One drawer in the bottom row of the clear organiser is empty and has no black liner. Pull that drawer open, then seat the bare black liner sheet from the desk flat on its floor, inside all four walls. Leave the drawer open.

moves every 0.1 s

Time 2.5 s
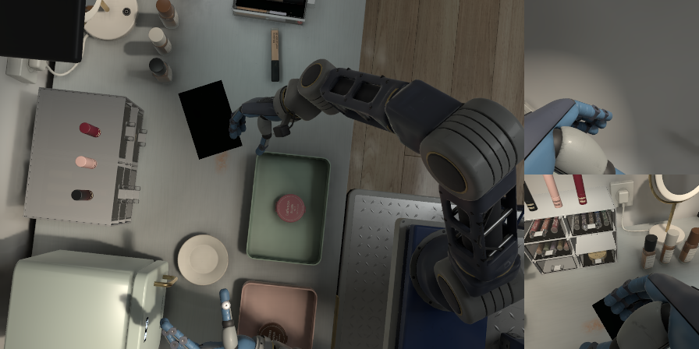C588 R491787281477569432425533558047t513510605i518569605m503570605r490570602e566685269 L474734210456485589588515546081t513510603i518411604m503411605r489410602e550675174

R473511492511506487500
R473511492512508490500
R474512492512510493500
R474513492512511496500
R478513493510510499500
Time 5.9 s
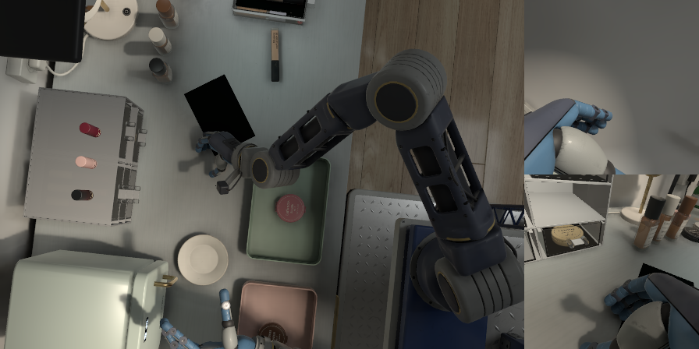C588 R472823275454582465457514589047t513510605i518569605m503570605r491569602e555724295 L474734210456485589588515546081t513510603i518411604m503411605r489410602e550675174

R529500510e526500511
R527501512
R524501512r498502500
R521500510
R514497507r497503501
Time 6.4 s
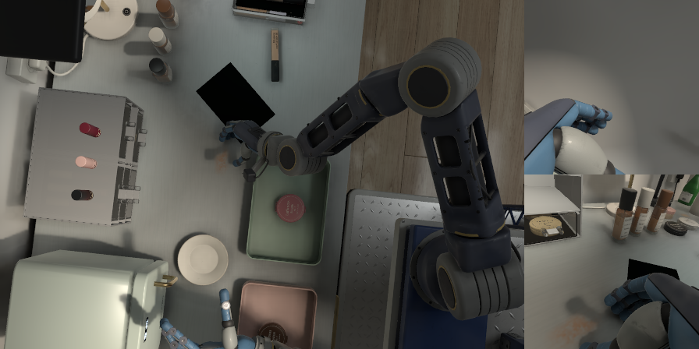C588 R484823281454582465457514589047t513510605i518569605m503570605r490569602e567723300 L474734210456485589588515546081t513510603i518411604m503411605r489410602e550675174

R506494505500501501500
R498492510502504502500
R492491517504507502500r501499500
R486494525506511501500
R483497531507513501500e483504496
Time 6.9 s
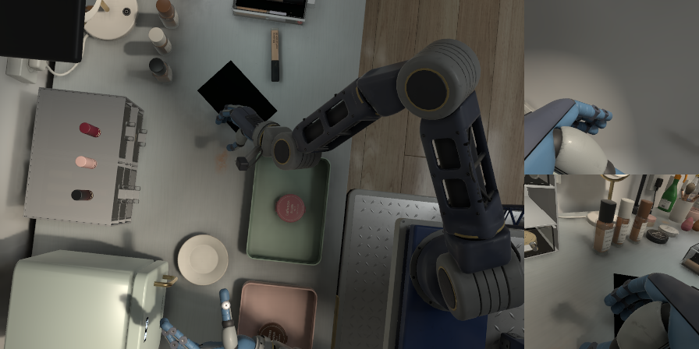C588 R480820290449583477469507595047t513510605i518569605m503570605r489570602e566721298 L474734210456485589588515546081t513510603i518411604m503411605r489410602e550675174

R481498534508514501500r501499500e480507496
R482498535509515500500e478508495
R482498535509515500500
R481499535509514501500
R481499534509514501500
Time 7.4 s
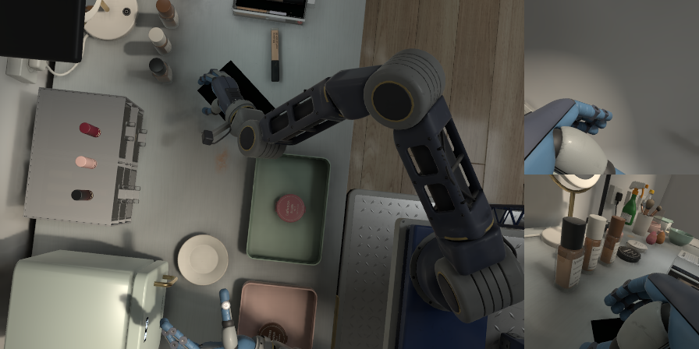C588 R469820311445584505495491599047t513510605i518569605m503570605r489570602e554726296 L474734210456485589588515546081t513510603i518411604m503411605r489410602e550675174

R483499533508514500500
R486498525507511500500
R491499517505507500500e489512498
R496499508
R500499502501501501500
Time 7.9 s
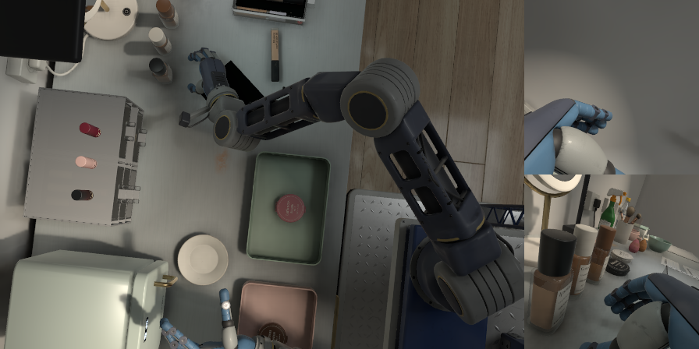C588 R463820322447582520509482598047t513510605i518569605m503570605r489569602e546731293 L474734210456485589588515546081t513510603i518411604m503411605r489410602e550675174

hold
hold
R502499498500498500500t500494500i500506500m500506500r500506500
R503500495499494499500t500486500i500514500m500513500r500513500
R505500492499489499500t500487500r500513500
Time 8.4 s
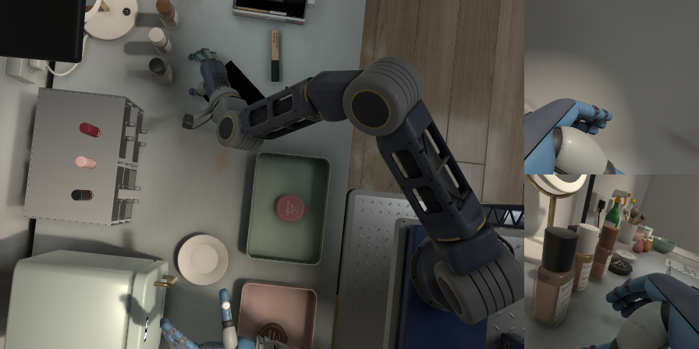C588 R464820320446583516503483598064t512501605i518578606m503578606r489578603e547731294 L474734210456485589588515546081t513510603i518411604m503411605r489410602e550675174

R507501489499485499500
R508502488499483499500
R508502487498482499500
R508502487498482499500
R508503487498483499500
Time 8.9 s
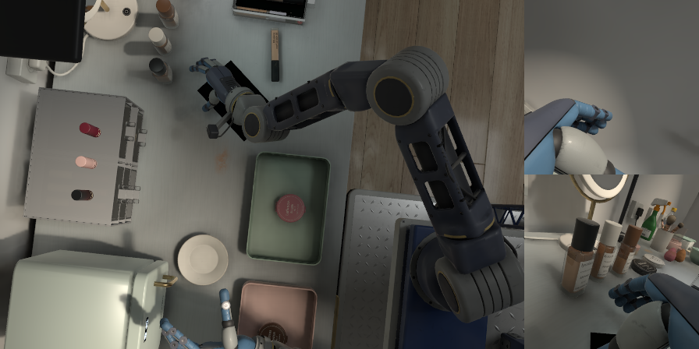C588 R468822313446584496471486595074t512496605i518583605m503582605r489583602e556728297 L474734210456485589588515546081t513510603i518411604m503411605r489410602e550675174

R508503487498484499500
R507504489499485499500e518506509
R504506493499490499500e512508507
R503507496499495499500e503507503
R503504498500497500500
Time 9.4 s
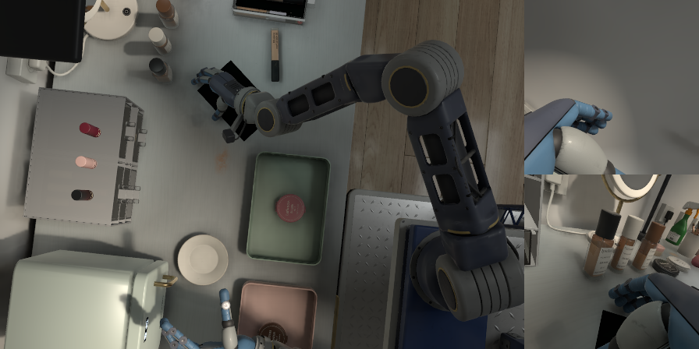C588 R470825308449585484453488588074t513496605i518583605m503582605r489583602e562730301 L474734210456485589588515546081t513510603i518411604m503411605r489410602e550675174

R505502498500497500500
R510502495500495500500
R515501491501491500500t497499499 L501500501t500495501i500505501m500506500r500506500
R519501488501487500500t495499499 L500501507499498499500t500489501i500512501m500512500r500512500
R521501485500484500500 L497504514498495497500i500513501m500512500r500512500
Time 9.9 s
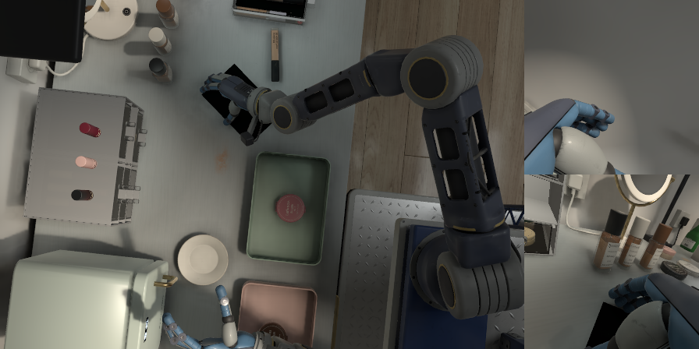C588 R477825304453585477439488579072t516498605i518583605m503582605r489583602e570731303 L473735213454486588587515548072t513503605i518420606m503418605r489418602e550675175

R522501482500482500500t493497499 L495512522497492494500t500487500i500511500m500512500r500512500
R524501481500482500500 L493520528496490492500m500507500r500507500
R526501481500482500500t493496499 L493527530496489491500t500495500i500502500m500502500r500506500
R528502481500483500500t493496499 L493531527496488490500t500495500i500503500m500504500r500504500
R531502482500485500500t492495499 L493534524495488490500t500496500i500501500m500501500r500504500
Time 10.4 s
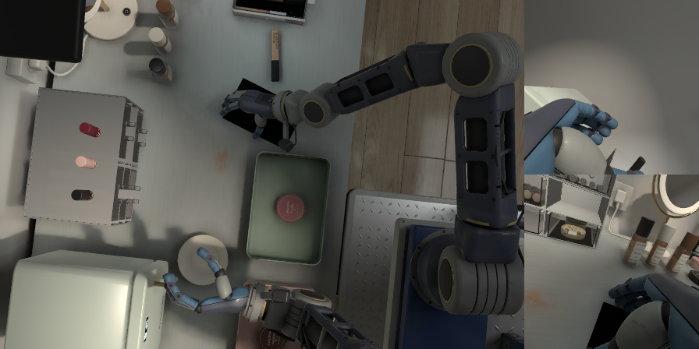C588 R490825294463585462418489556071t515498605i518583605m503582605r489584602e587734307 L468749227437501577577505563052t513492604i518428606m503428605r490429602e548680186

R534502483501487500500 L493536523495488491500t500492500i500504500m500503500r500502500
R536502485501490501500t491495498 L493536521495488491500t500499500i500501500m500501500
R537502488500494501500t492495498 L493536520495488491500t500495500i500503500m500503500
R538502493500499501500t491495498 L493537519495488491500t500502500i500501500m500502500
R539503497500504501500 L492537519496488490500t500502500
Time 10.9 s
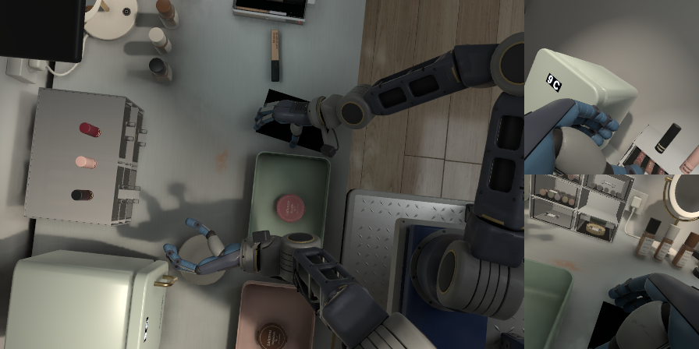C588 R510825289467585459412489547074t514496605i518583605m503582605r489584602e607735306 L463771238423520560561500579045t513488605i518431606m503431605r490430602e543692201

R538503501500509500500t491495498 L491537518496488491500
R535502504501512500500 L491537517495488491500
R528502505501511501500 L490538516495488490500
R520501505501508501500t491498498 L489537515495488491500
R512498503500505501500t491499498 L487537514495489491500
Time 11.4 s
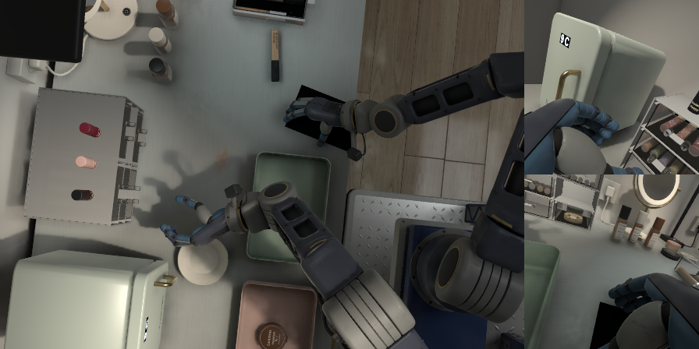C588 R524825292461585465422489561077t512493604i518583605m503582605r490584602e620732302 L457793247416539539541498591047t513490604i518431606m503431605r490430602e537710213

R506493501499502502500 L486537514496489491500
R504484502499501504500 L483536512496488491500
R505477503498500504500t503502501 L483534510496489491500
R506478503498500504500t507503502 L486525506497492493500
R505483503498500503500 L490516503498495496500
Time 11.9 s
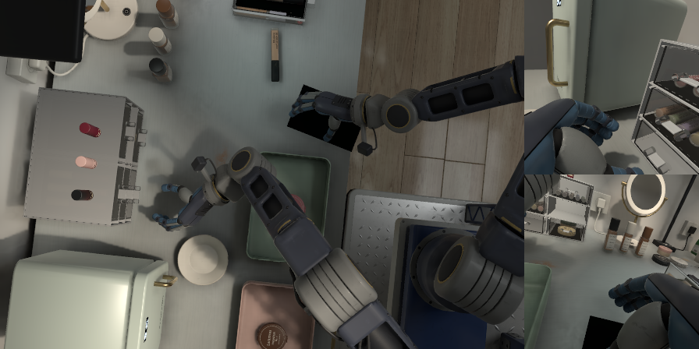C588 R526816293456582463423487563075t510495604i518583605m503582605r489584602e629730298 L448811252418554520523499597047t513490604i518431606m503431605r490430602e528733219

R503490501 L495507501
Rt502501500 L499501500499499500500
L500499500500500500500
hold
hold
L501498499
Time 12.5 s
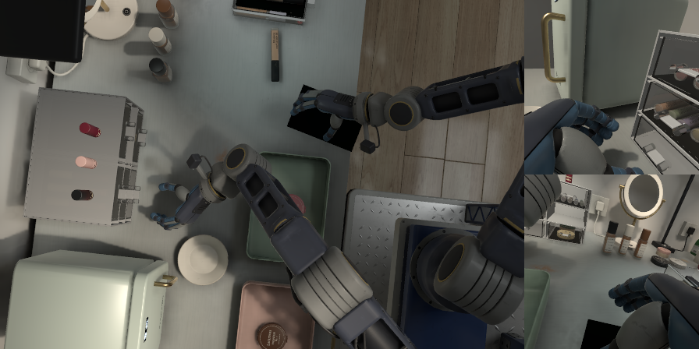C588 R526815293455581462423487563074t512496604i518583605m503582605r489584602e631730297 L447813252418555518522500598047t513490604i518431606m503431605r490430602e527736219

hold
hold
R500499499
hold
hold
hold
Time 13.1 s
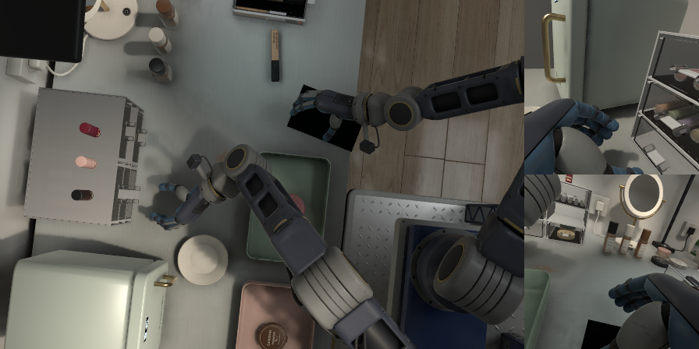C588 R526815293455581462423487563074t512496604i518583605m503582605r489584602e631730297 L447813252418554518522500598047t513490604i518431606m503431605r490430602e527736219

R503497500498500498500t500513500i500488500m500488500r500489500 L495502501
R505496501495501495500 L488506503
R508494503491502492500t500512500i500489500m500488500r500489500 L481510505
R511493504489503489500t500511500i500489500m500488500r500489500 L476513506t500494500i500506500m500506500r500506500
R512492505488504488500t500512500i500488500m500488500r500488500 L478513505t500488500i500512500m500512500r500512500
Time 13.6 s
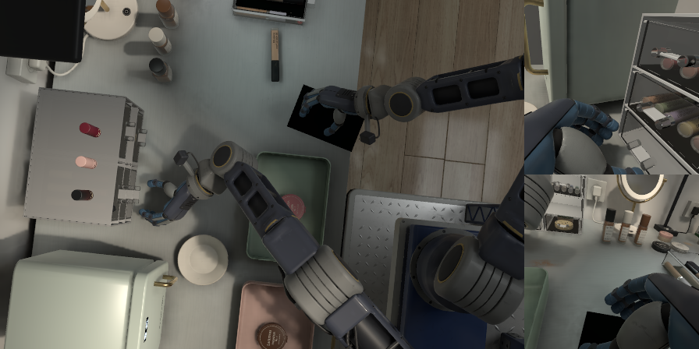C588 R529813294462581455424500565049t513509604i518571605m503570606r489572602e627720295 L440816254418555518522500598047t513490604i518431606m503431605r490430602e525747219

R513493505487505488500t500511500i500488500m500488500r500488500 L484510503i500512500m500512500r500512500
R514494505486506488500t500508500i500494500m500494500r500494500 L490505502t500496499i500502499m500501499r500506500
R514495504486507489500t500503500i500496500m500496500r500495500 L495502500t500494499i500502499m500500499r500504500
R513496505487508490500m500499500 L497502499t500493498i500501499m500501499
R514496505487509491500t500503499i500496499m500498499 Lt500492499i500502500
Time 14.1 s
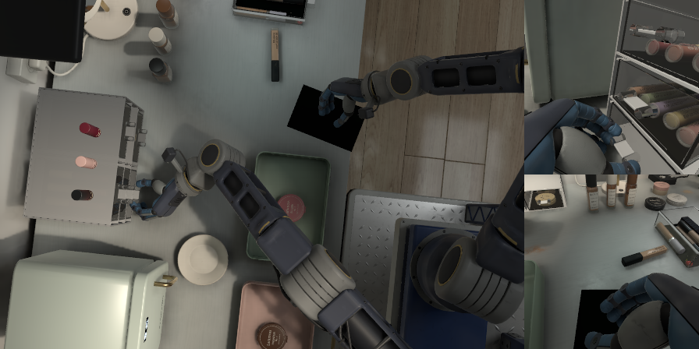C588 R537810297474573437437536569024t512521605i518557606m503557606r490558603e619708291 L434820256418554518522500598031t513483604i518440605m503439605r490443602e524757218

R515497504487510492500t501500500i500499500m500499500
R516498505487511493500t500501500
R515498504486511494500 L502501498
R515499504487511495500 L506501498
R516500504487512495500 L516500497
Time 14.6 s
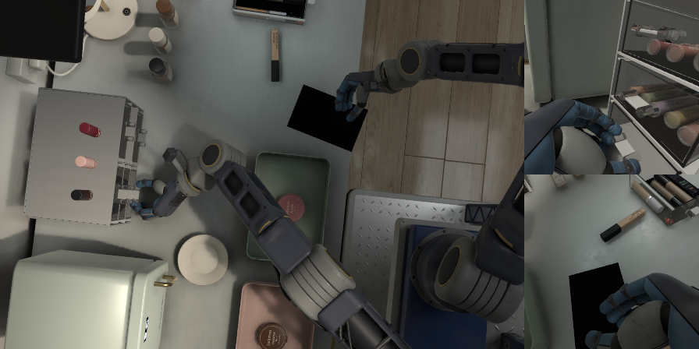C588 R544809300468559426458561567022t513522604i518557606m503556606r490558603e618704290 L435820256418554519522500598030t514482604i518439605m503439605r490444602e524756219

R516500504487513496500m500501500 L527500495499500499500
R516500503487513497500 L534500494499500498500t498494499i499504500
R516501504487513498500 L537500494
R515502503488514498500 L537500494500500498500e513475507
R515503502488514498500 L537500495
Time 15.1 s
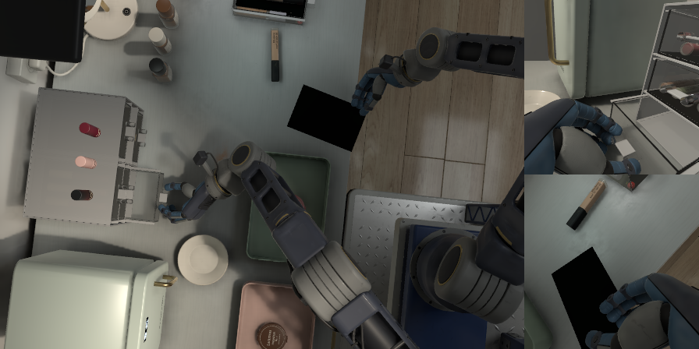C588 R552809302452543424478579558022t513522604i518557606m503557606r490558603e621706289 L451820254419556519522500597030t514482604i518439606m503439605r490444602e529741221

R515503503488514499500 L533501495
R516504503488514500500 L528501496t498495499i500503499
R515504502488514500500 L521500496499500499500t499499500i500501500m500501500
R515505502488514500500 L514500497t500501500i500499500m500499500r500499500
R514507501488514500500e507507501 L507501498500499499500t500503500i500497500m500496500r500496500
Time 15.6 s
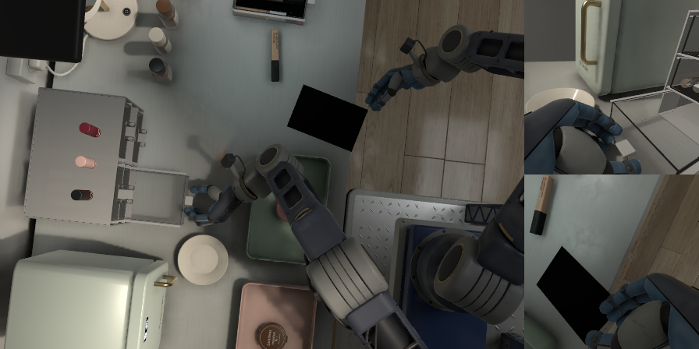C588 R559811304433526431493591542022t513522604i518557606m503557606r490558603e627710289 L464820253420557518523501597031t514483605i518439606m503439605r490444602e533735223

R513508500488515500500e502506503 L504500499t500505500i500495500m500494500r500494500
R511509500488515501500e502508504 L503498498t499508500i499491500m500493500r500489500
R510510500488514501500e500508505 L506495498r500490500
R509512498488514501500e497508506 L512491497t499504500i499496500
R506513497488514502500e500512507 L516487496t499501500
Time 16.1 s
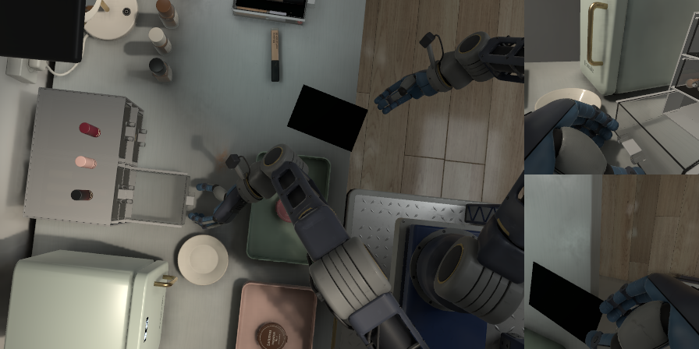C588 R564817305415512448501598520022t513522604i518557606m503557606r490558603e627714292 L467819252420557518522500598048t513491605i517430606m503431605r490432602e534732223

R503514496488514502500e504514506 L514489495i500501500
R501514496489513502500e501514507 L510492497
R499516496491511502500e501516508 L506495498
R498518497494508501500e504519507
R498516498497504500500
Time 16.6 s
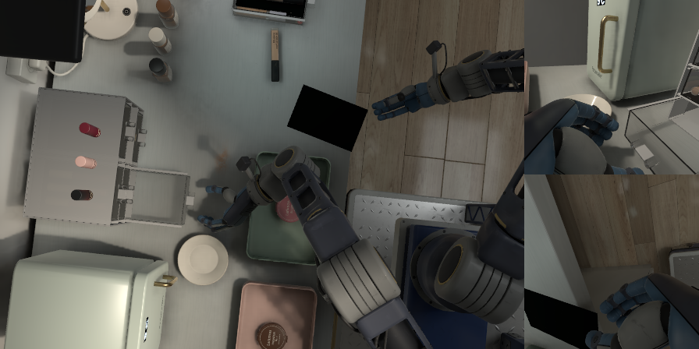C588 R564825304406501467500600501022t513522604i518557606m503557606r490558603e629723296 L471815251420557518522500598047t513491605i517430606m503431605r490431602e536727223

R498511499
R499506499
R501501499500501500500
R501499499
hold
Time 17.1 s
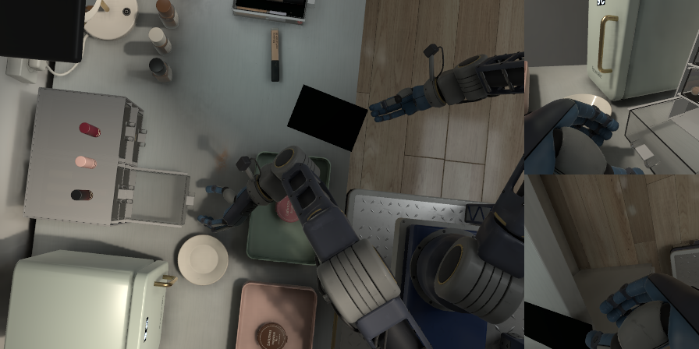C588 R563829304405500469500600500022t513522604i518557606m503557606r490558603e629726297 L471815251420557518522500598047t513491605i517430606m503431605r490431602e536727223

hold
hold
L501498499
L502498499
hold
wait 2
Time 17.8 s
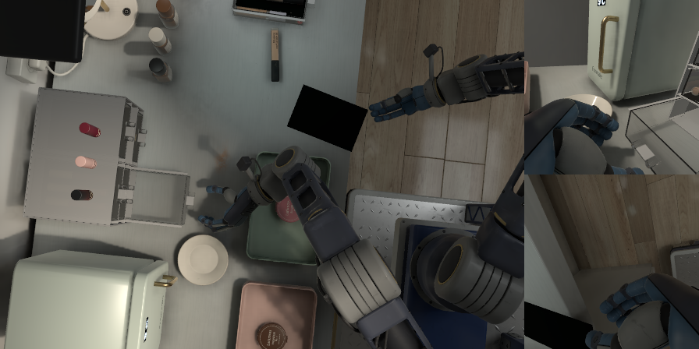C588 R563829304405500469500600500022t513522604i518557606m503557606r490558603e629726297 L471815251420557518522500598047t513491605i517430606m503431605r490431602e536727223

R497499499t500505500i500494500m500494500r500494500 L506493493
R492498497500499500500 L512486486
R488497496i500494500m500494500r500494499 L517479476
R486498495t500504500i500493500m500494500r500494499 L520475465
R488498495500500501500t500504500i500494500m500494500r500494500 L519475456
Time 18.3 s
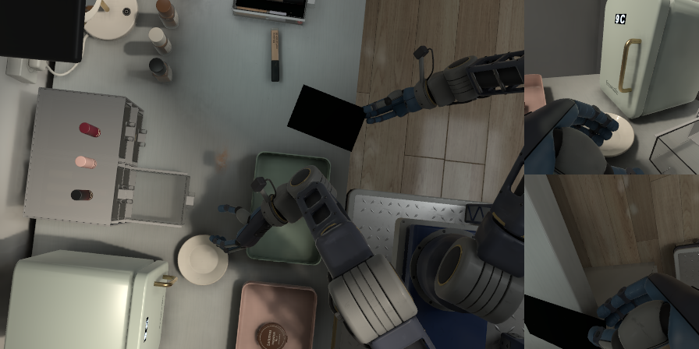C588 R557828302405500468500600500009t513527604i518549606m503549606r489550602e627726298 L479806239420557518522500598047t513491605i517430606m503431605r490431602e539715218

R491498496t500504500i500493499m500494499 L515478451500500500500
R496499498t500504500i500494499m500494499r500495500 L511481448
Rt500505500m500495500r500495500 L508485446
Rt500505500m500497500 L505487447
Rt500502499m500500499r500494500 L503489449
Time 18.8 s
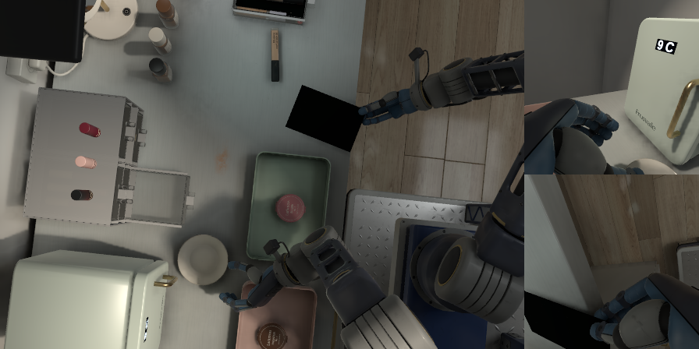C588 R556828302405500468500600500000t513531605i518543606m503543606r489543602e627727298 L484797210420557518522500597047t513491605i517430606m503431605r490431602e542698206

Rt500506497i500496498m500499498 L503492460
Rt500507497 L502495473
Ri499495498m500497499 L501497486
hold
Rt501507498
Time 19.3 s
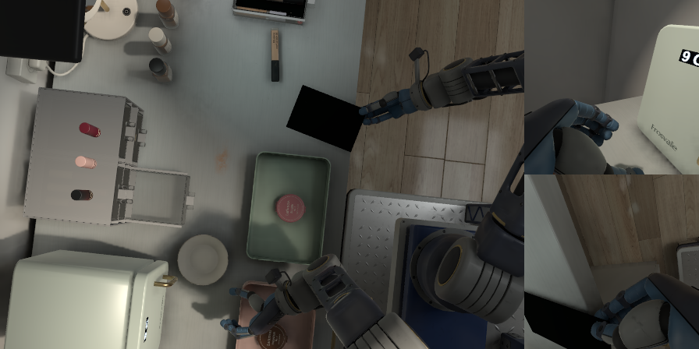C588 R556828302405500468500600500000t513532604i517542605m503543605r489539602e627727298 L485796200420557518522500598047t513491605i517430606m503431605r490431602e541693201

hold
R500498500
R500492499
R499484498
R496472497500499498500
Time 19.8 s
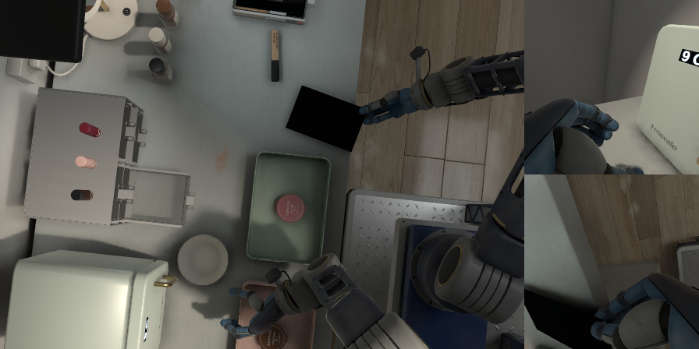C588 R555824302405500468500600500000t513532604i517542605m503543605r489539602e626724297 L485796201420557518522500598047t513491605i517430606m503431605r490431602e541693201

R492461496501498497500
R487455493502497496500
R482453491503496494500
R475455488503495493500e467450474
R470458486503494492500e463455471
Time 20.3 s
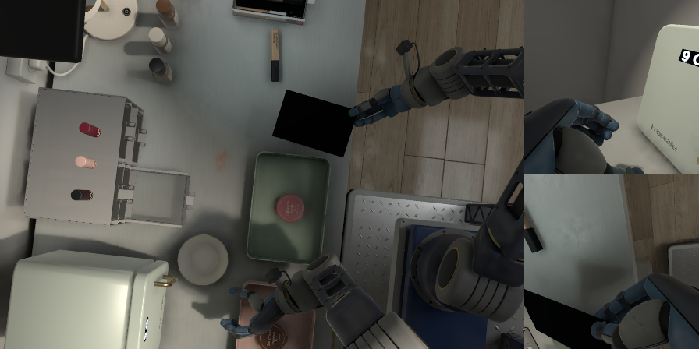C588 R545800297409512461511599505000t513532604i517542605m503543605r489539602e613698286 L485796201420557518522500598047t513491605i517430606m503431605r490431602e541694201

R466463484504494491500e460460470
R462466482504494491500
R460470481504495492500
R458474480503495492500
R456478480503494491500 L501499499
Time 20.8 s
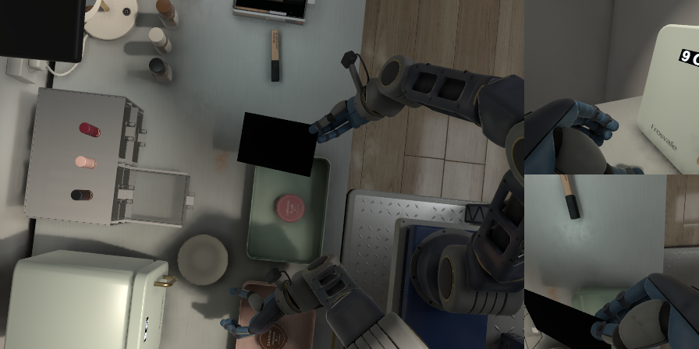C588 R523785286417530453527595514000t513532604i517542605m503543605r489539602e591680269 L485796201420557518522500598047t513491605i517430606m503431605r490431602e541694201

R455481480504494491500
R454483479504495492500
R454485479504495492500
R453488479504494491500
R452491479504494491500
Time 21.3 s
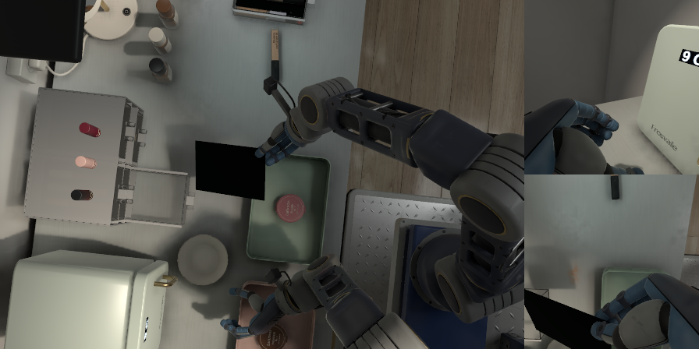C588 R497778275429548448540588525000t513532604i517542605m503543605r489539602e572676257 L485796200420557518522500598047t513491605i517430606m503431605r490431602e541693201

R452495479504495491500
R452498480504495492500e464511497
R455503482503495492500e464515499
R461506484503496493500e465516498
R472506488503497495500
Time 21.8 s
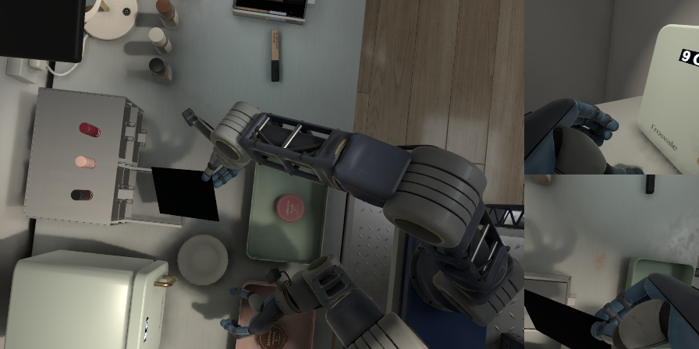C588 R474780265443561445550579535000t513532604i517542605m503543605r489539602e553682254 L485796200420557518522500598047t513491605i517430606m503431605r490431602e541693201

R483504493502498497500
R492502497
hold
hold
hold
hold
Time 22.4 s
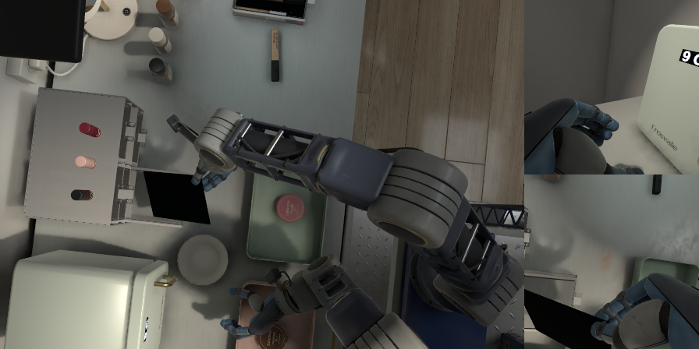C588 R471781264445563445551577537000t513532604i517542605m503543605r489539602e548685254 L485796200420557518522500598047t513491605i517430606m503431605r490431602e541693201

hold
R502499500
Rt500507498m500499500
hold
hold
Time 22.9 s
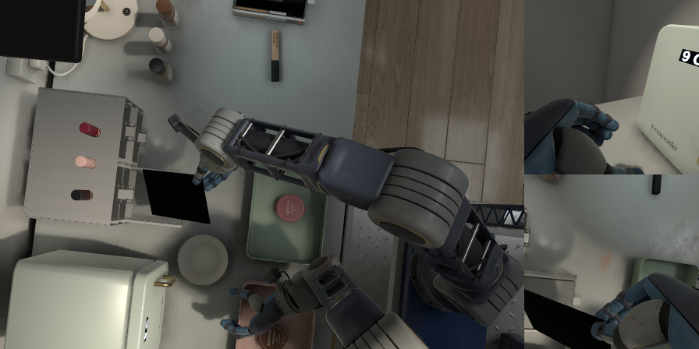C588 R471781264445563445551577537000t512532604i517542605m503543605r489539602e548685254 L485796200420557518522500598047t513491605i517430606m503431605r490431602e541693201

R498503500
R494508500501499501500
R492513500502499501500
R492516499501499501500
R492516498
